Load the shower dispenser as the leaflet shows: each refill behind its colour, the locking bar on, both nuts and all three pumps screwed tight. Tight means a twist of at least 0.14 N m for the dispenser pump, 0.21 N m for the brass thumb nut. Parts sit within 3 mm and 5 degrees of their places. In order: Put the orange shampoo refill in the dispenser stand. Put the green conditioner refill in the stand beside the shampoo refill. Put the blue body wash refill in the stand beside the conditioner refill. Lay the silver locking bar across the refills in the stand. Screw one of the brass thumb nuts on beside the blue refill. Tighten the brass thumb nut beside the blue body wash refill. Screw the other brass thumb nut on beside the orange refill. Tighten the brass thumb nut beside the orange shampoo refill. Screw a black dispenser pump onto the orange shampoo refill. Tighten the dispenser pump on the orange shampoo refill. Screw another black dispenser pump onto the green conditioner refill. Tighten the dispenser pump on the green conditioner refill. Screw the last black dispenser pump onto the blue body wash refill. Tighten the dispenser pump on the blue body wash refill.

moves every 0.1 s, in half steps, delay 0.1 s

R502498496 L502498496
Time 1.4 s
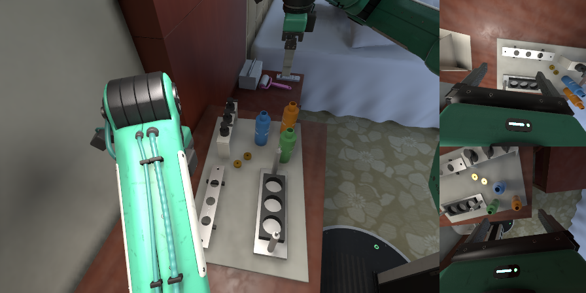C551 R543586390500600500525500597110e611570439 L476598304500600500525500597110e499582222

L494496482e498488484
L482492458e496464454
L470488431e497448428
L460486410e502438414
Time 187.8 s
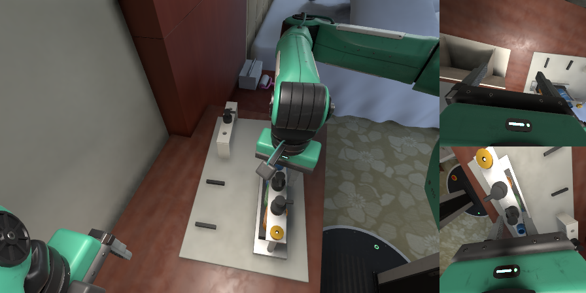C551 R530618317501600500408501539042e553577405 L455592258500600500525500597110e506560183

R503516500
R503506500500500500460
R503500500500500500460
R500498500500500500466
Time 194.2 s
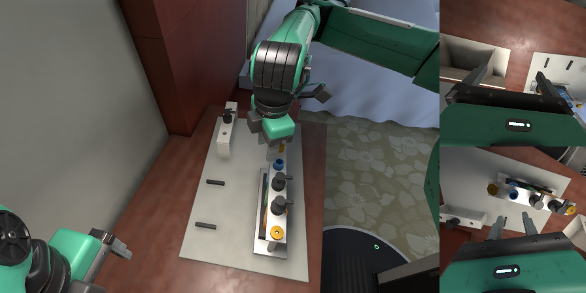C551 R522608335501600500538499408042e564568416 L455592258500600500525500597110e506561183

R479508560500424500500
R479512560500424500500
R477508561500424503500
R477508561500424503500
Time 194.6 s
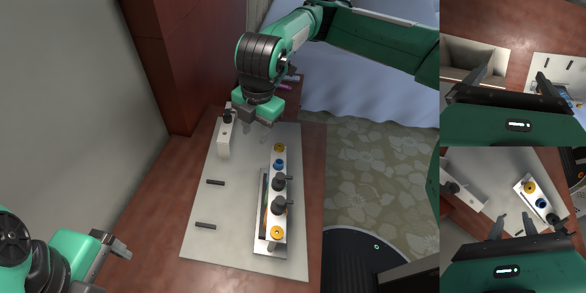C551 R516610348500600500583499444042e571571422 L455592258500600500525500597110e506560183

R479508560500424500500
R479508560500424500500
R476508559501424502500
R477508561501424502500
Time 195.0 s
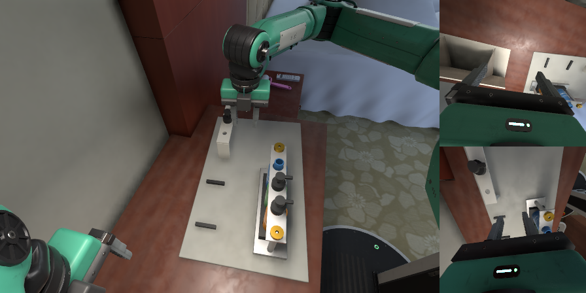C551 R511612362500600500600500499042e576573426 L455592258500600500525500597110e506560183

R479510560501424502500
R478510558501424502500e513498508
R478508558500424500500
R476506559500424500500
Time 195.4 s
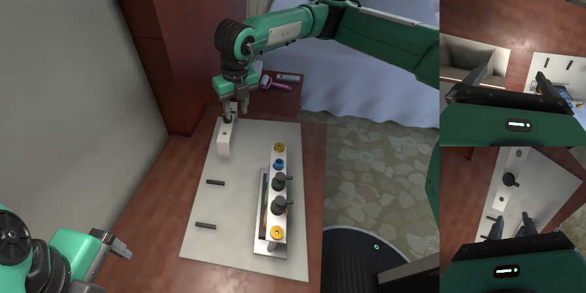C551 R505614375500600500584500554042e580573428 L455592258500600500525500597110e506560183

R476510559501424502500
R479514557501428502500
R484520543500444500500
R490524527500464500500
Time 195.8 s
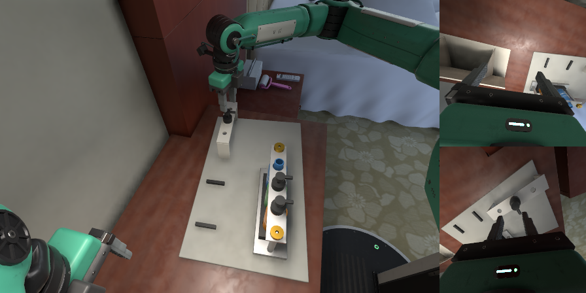C551 R500618387500600499546501589042e583575429 L455592258500600500525500597110e506560183

R497520512501482502500
R502512503
R503506498
hold
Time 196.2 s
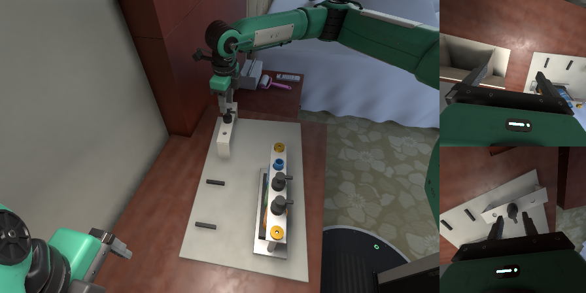C551 R500621389499600500539501592042e583576430 L455592258500600500525500597110e506560183

hold
hold
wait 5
R502514496500498500500
R502530496502496499500
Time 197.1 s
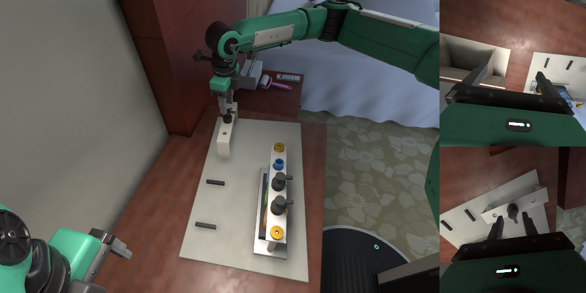C551 R500623388499600500539500592042e583577429 L455592258500600500525500597110e506560183

R502542499
R502544499
R503538500
R502526499
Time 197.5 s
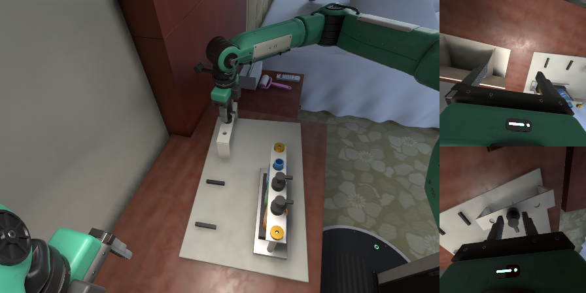C551 R500632388500600500537500593042e583580429 L455592258500600500525500597110e506560183

R502516499
R502508499
hold
hold
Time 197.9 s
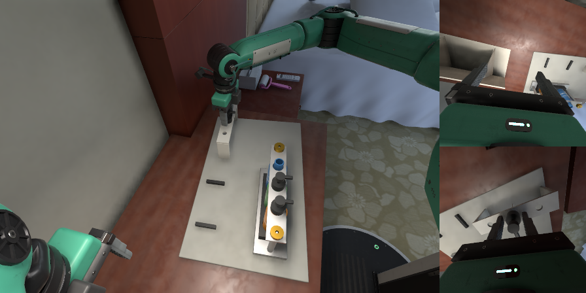C551 R500635388500600500538500593042e583581429 L455592258500600500525500597110e506560183

R502498499500500500460
R502498499500500500460
R502498499500500500460
hold
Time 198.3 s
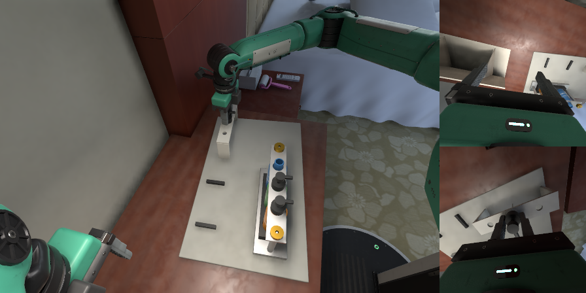C551 R500635388500600500538500593031e583581429 L455592258500600500525500597110e506560183

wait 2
R503478500
R503458500
R502444499
R503438498
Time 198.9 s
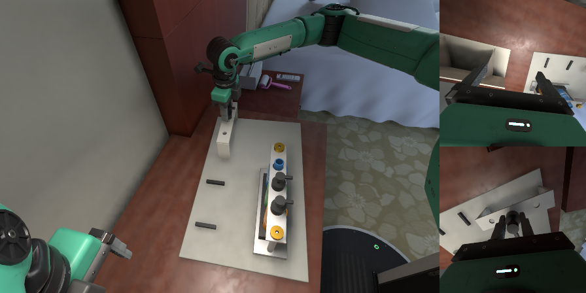C551 R500627388500600500538500593031e583579429 L455592258500600500525500597110e506560183

R503436498
R502436499e493472497
R502436499e493470497
R505440496500498500500
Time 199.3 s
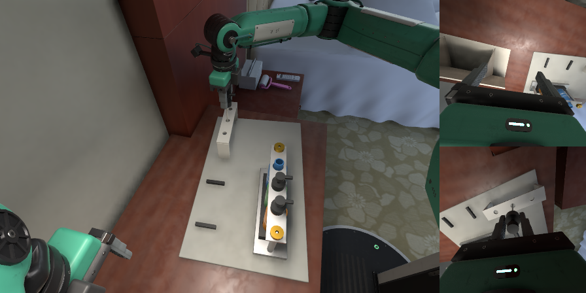C551 R500613388500600500538500593031e582572429 L455592258500600500525500597110e506560183

R515456477500490500500
R526470454500480500500
R542474428500466500500
R552466408500458500500
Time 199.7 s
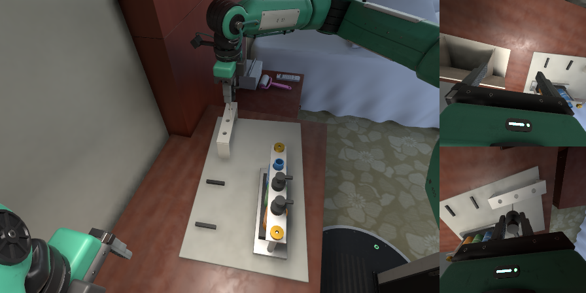C551 R505606379500600500523500597031e582570429 L455592258500600500525500597110e506560183

R558462399499454498500
R558462396499454498500e477460485
R558464396499454498500e469456478
R558462396499452498500e464466474
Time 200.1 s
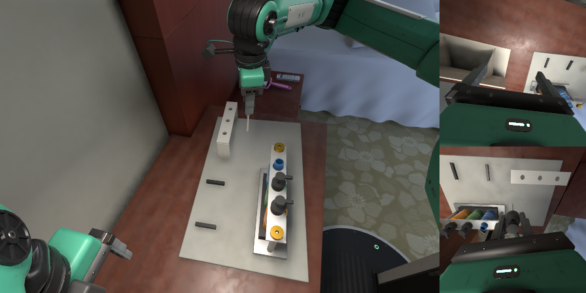C551 R518598357500600500488500599031e577563425 L455592258500600500525500597110e506560183

R559462398499452498500e463454470
R557464402499454498500e460452465
R550476415500462500500e460470465
R538492433498470501500e466488470
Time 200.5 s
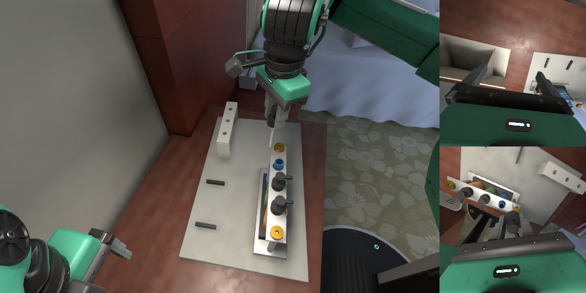C551 R530591336500600501456499590031e568554418 L455592258500600500525500597110e506560183

R523510464497484500500
R509520489
R503518500
R501510502500500500500
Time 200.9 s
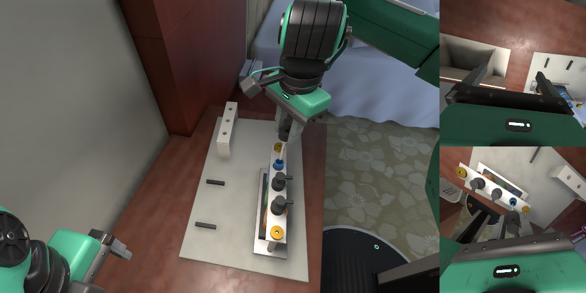C551 R532595331500600499450501586031e566555416 L455592258500600500525500597110e506560183

hold
hold
hold
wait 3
R503510500
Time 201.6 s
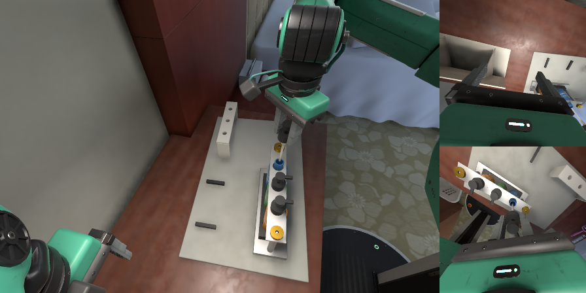C551 R532595331500600500450500586031e566556416 L455592258500600500525500597110e506560183

R503524500
R503542500
R503558500
R503566500
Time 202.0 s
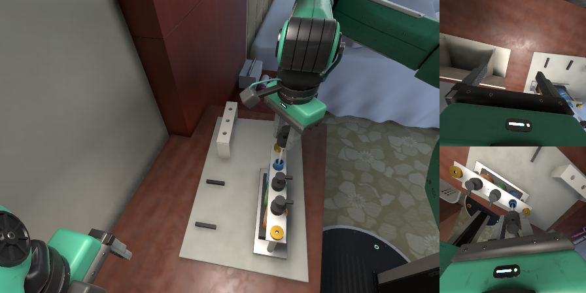C551 R532602331500600500450500586031e566561417 L455592258500600500525500597110e506560183

R503562500501500502500e500530503
R502550499e500524503
R502536499e500516500
R503520500e500512500 Le500498503
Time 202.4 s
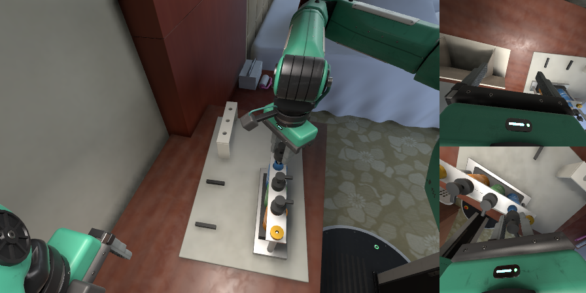C551 R532615331500600500449500586031e566566418 L455592258500600500525500597110e506561183

R503506500
hold
R502502499
hold
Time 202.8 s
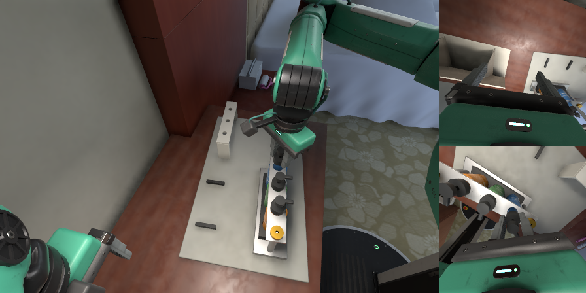C551 R532617332500600500449500586031e566567418 L455592258500600500525500597110e506560183

hold
hold
R504498499
R504500499
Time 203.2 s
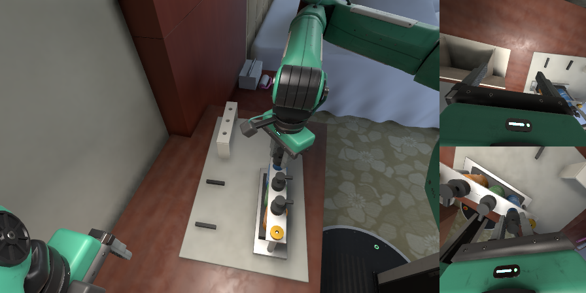C551 R532617331500600500449500586031e566567418 L455592258500600500525500597110e506560183

R503502500
R503506500
R503508500
R503510500
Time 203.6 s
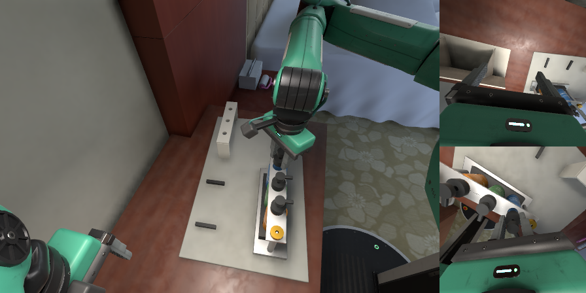C551 R532619331500600500449500586031e566568418 L455592258500600500525500597110e506560183

R503510500
R502508499
R503498500
R503498500
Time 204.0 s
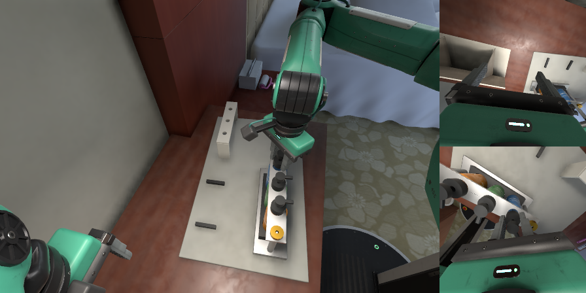C551 R533620331500600500449500586031e566569418 L455592258500600500525500597110e506560183

hold
hold
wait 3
R500500500500524500500
R500502500499562498500
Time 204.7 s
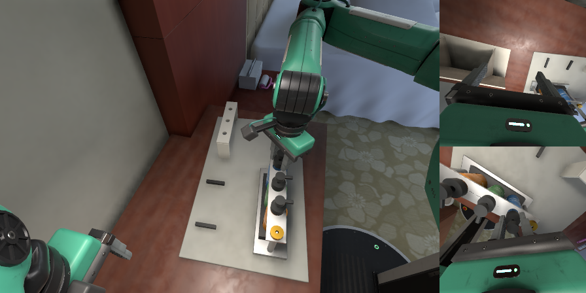C551 R533620331500600500456500590031e566569418 L455592258500600500525500597110e506560183

R502502499500586500500
R502504499500594500500
R502504499498594501500
R502502499498594501500
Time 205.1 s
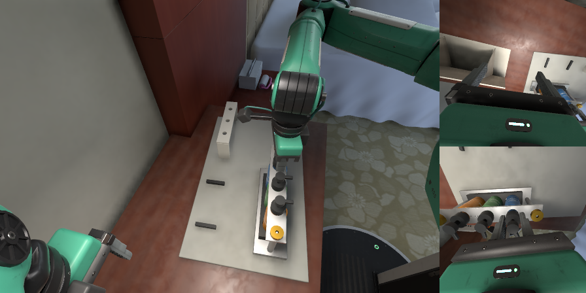C551 R532620331501600500523500597031e565569418 L455592258500600500525500597110e506560183

R499502498498594501500
R499502498498592501500
R502504499500592503500
R500502500500594503500
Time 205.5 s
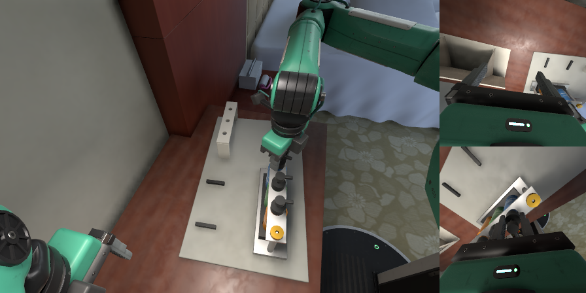C551 R532620331501600500581499559031e565569417 L455592258500600500525500597110e506560183

R500502500500594503500
R500504500500594503500
R500504500500594503500
R498502501500594503500
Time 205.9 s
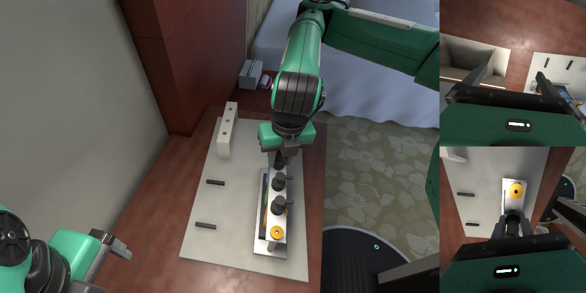C551 R532620331501600500600499492031e565570417 L455592258500600500525500597110e506560183

R498502501500594503500
R498502501501594504500
R498502501501594504500
R498502501501594504500
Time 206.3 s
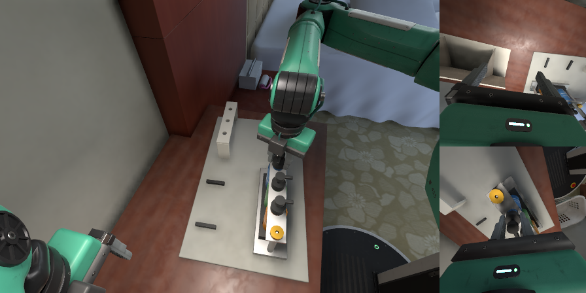C551 R532620331501600500570499429031e565570418 L455592258500600500525500597110e506560183

R498502501501594504500
R501502502501594504500
R501502502502594503500
R500502503501594502500
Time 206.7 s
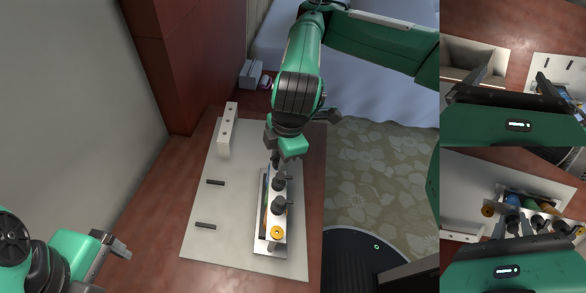C551 R532620331500600500506500400031e565571418 L455592258500600500525500597110e506560183

R500502503501594502500
R501504502501594502500
R501502502501592502500
R502502503501592502500
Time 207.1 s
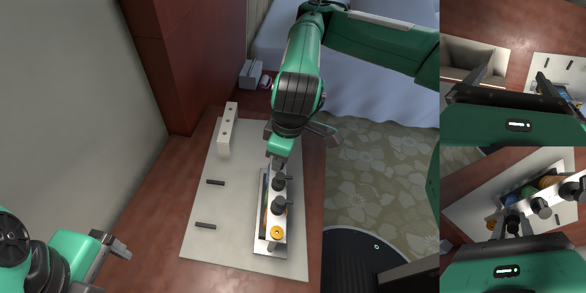C551 R532621331500600500440500420031e565571417 L455592258500600500525500597110e506560183

R502504503501594502500
R501504502501594502500
R501502502501594502500
R503502500501594502500
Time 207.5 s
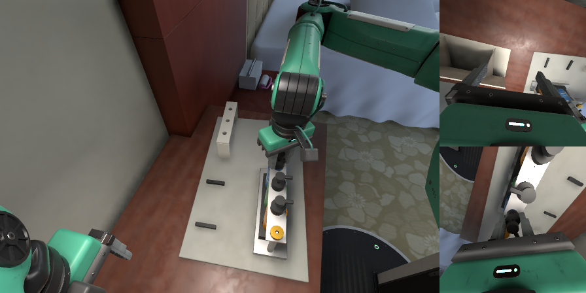C551 R532621331500600500402501479031e565572417 L455592258500600500525500597110e506560183

R503502500501566502500
R501502502500526500500
R503502500500506500500
hold
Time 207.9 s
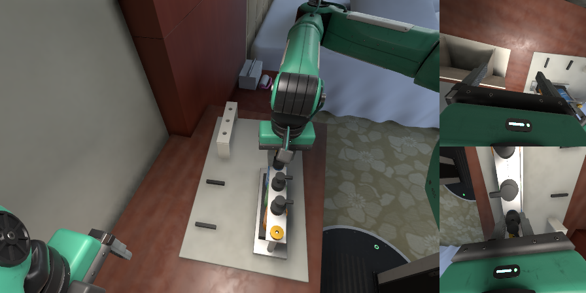C551 R532621331501600501400500509031e565572417 L455592258500600500525500597110e506560183

hold
R501500502
R501500502500500500511
hold
R503498500
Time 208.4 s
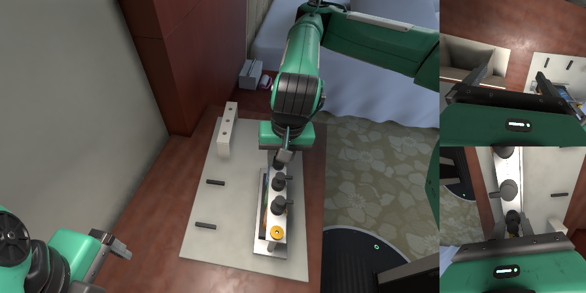C551 R532621331501600501400501509042e565572417 L455592258500600500525500597110e506560183

hold
R503494500498494501500
R503474500498468501500
R503450500498440501500
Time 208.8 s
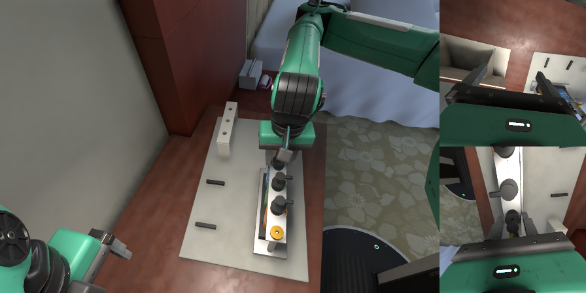C551 R532620332500600500400500504042e565571418 L455592258500600500525500597110e506560183

R502442499498416501500
R502448499499400498500e496474495
R502466499502392499500e495486496
R502482499500388500500
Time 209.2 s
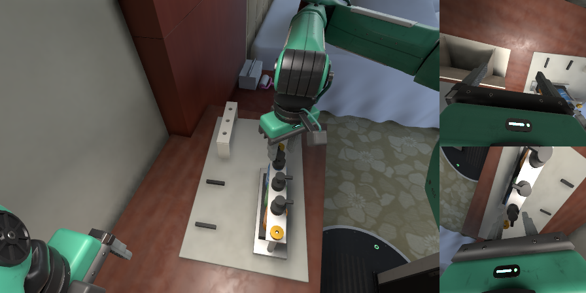C551 R532608332501600499419500441042e565566417 L455592258500600500525500597110e506560183

R503494500500386500500
R503498500500388500500
R503500500498388501500
R501500502498386501500
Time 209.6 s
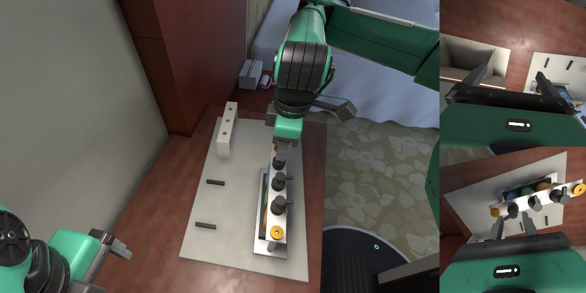C551 R532607331501600500492500400042e564569417 L455592258500600500525500597110e506560183

R503498500500388500500e500502500
R502498499500388500500e502478503
R502498499500386500500
R503502500500388500500e499504498
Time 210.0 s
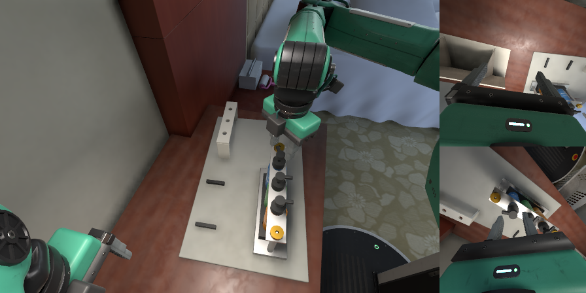C551 R532607331501600500571499430042e564567417 L455592258500600500525500597110e506559183

R503514500498388501500
R501528502498392501500
R503542500500408500500
R503550500500428500500
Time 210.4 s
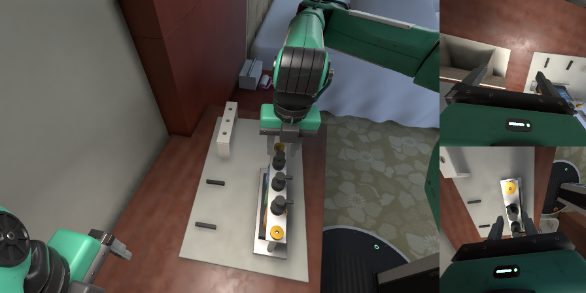C551 R532612332501600500600499505042e565573417 L455592258500600500525500597110e506560183

R502544499500460500500e503524500
R502530499e502512503
R503516500501498502500
R503506500501500502460
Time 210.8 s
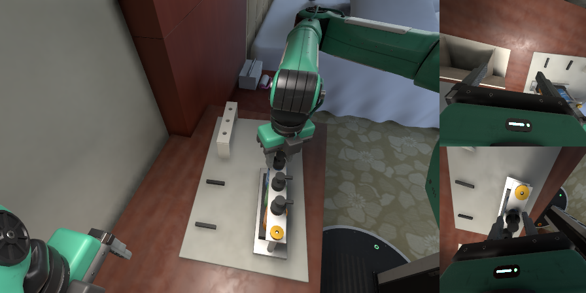C551 R532621331501600500595499530042e565577417 L455592258500600500525500597110e506560183

R502500499500500500460
R502500499500500500466
hold
hold
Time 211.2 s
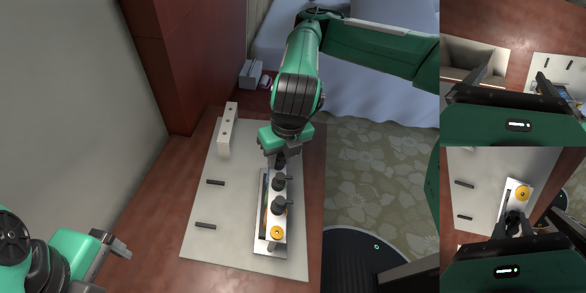C551 R532621331501600500595499530031e565576417 L455592258500600500525500597110e506560183

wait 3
R503500500498522501500
R503502500498560501500
R502502499500586500500
R502502499501592502500
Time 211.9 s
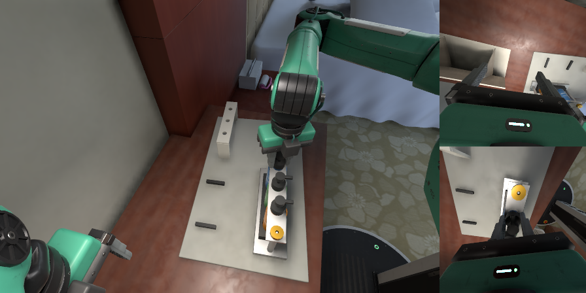C551 R532621332501600500600499501031e565577417 L455592258500600500525500597110e506560183

R503502500501594502500
R501502502501594502500
R501502502501594502500
R500502500501596502500
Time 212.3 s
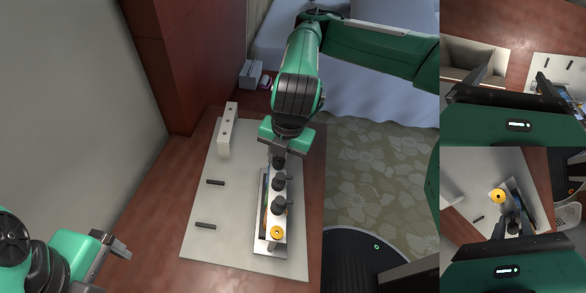C551 R532621331501600500577499436031e565578417 L455592258500600500525500597110e506560183

R501502502501596502500
R501502502502594503500
R501502502504594502500
R501504502503594500500
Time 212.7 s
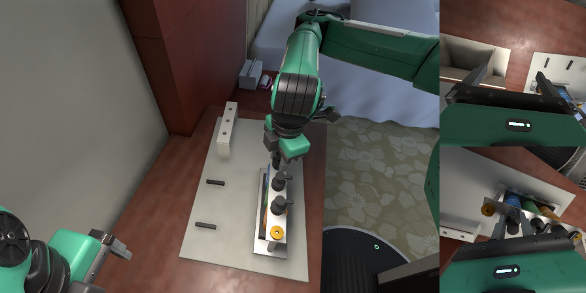C551 R532621331500600500515500401031e565578417 L455592258500600500525500597110e506560183

R501502502503594500500
R502502503503594500500
R502504503502594499500
R502504503502594499500
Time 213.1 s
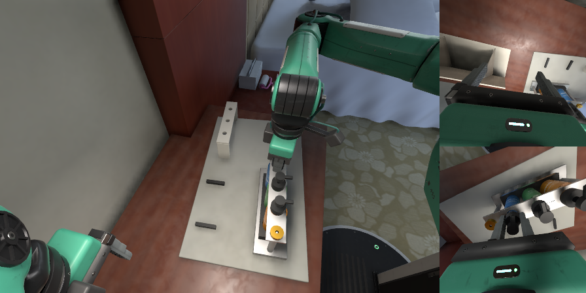C551 R532621331500600500447501415031e565579417 L455592258500600500525500597110e506560183

R502502503503594500500
R502502503503596500500
R502502503502596499500
R502502503500592500500
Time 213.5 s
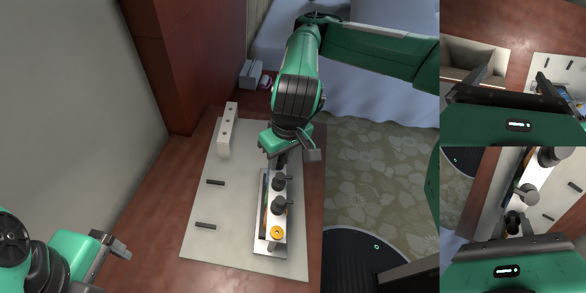C551 R532621331501600501404501472031e565580417 L455592258500600500525500597110e506560183

R504502502500566500500
R504502502502528499500
hold
hold
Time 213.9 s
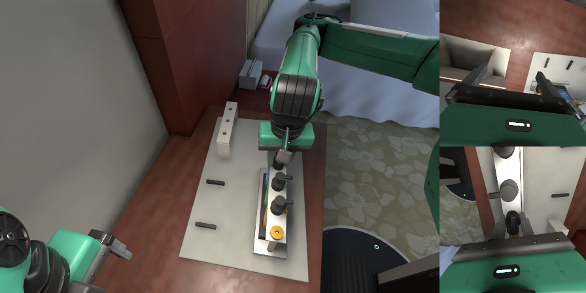C551 R532621331501600501400501510031e565580416 L455592258500600500525500597110e506560183

R504500502500500500500
R504498502500500500511
hold
hold
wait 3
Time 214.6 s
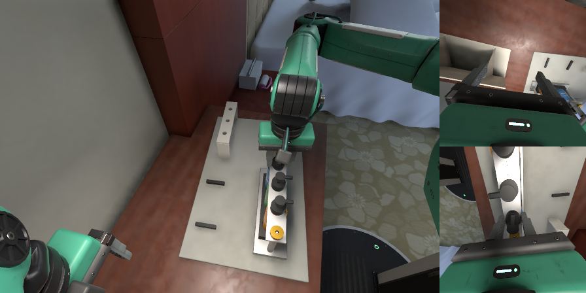C551 R532621331501600501400501510042e565580417 L455592258500600500525500597110e506560183

R500494500500498500500
R500472500498488501500
R503448500498474501500e500468503
R503440500498464501500e501440504
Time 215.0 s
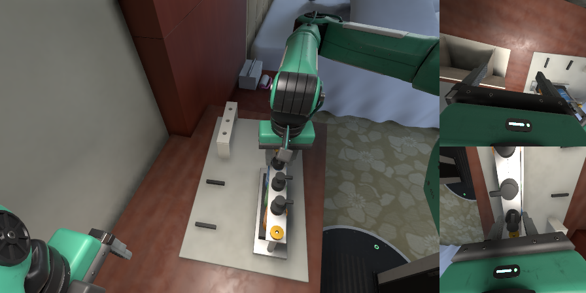C551 R532617332501600500400501503042e565576417 L455592258500600500525500597110e506560183

R503446500500454500500e500442500
R503464500500430500500e499472498
R502484499500406500500
R502496499500396500500
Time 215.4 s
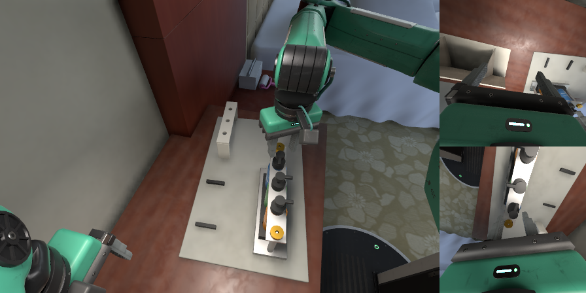C551 R532608332501600500409501458042e565568417 L455592258500600500525500597110e506560183

R503500500500394500500
R503498500498394501500
R502498499498394501500e504482502
R503498500501394502500
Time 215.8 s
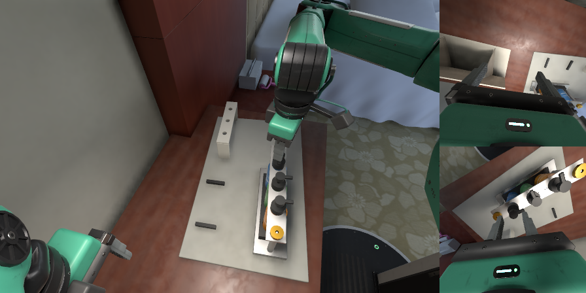C551 R532608331501600499468500405042e565569417 L455592258500600500525500597110e506560183

R503498500501394502500e501496502
R502500499500394500500
R500498500500394500500
R503498500500394500500
